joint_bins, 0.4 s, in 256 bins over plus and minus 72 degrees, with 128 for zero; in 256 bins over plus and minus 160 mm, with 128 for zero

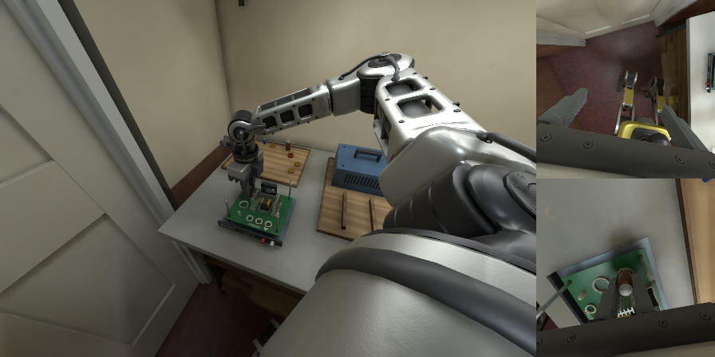R joints 104 56 -120 104 -88 70 26, 433 -279 53, 1 -1 -100, 34 -94 1, 20. L joints 154 50 -111 116 -41 100 -116, 282 193 366, 0 0 -100, 0 -100 0, 110. Torso joints 351. Base. Head -42 42. Camera 101 -56 451, 55 -50 -67, -67 -74 0

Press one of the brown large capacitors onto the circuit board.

129 128 129 128 129 129 127 70 128 128 128 128 128 128 128 255 128 128 128 128 128 128
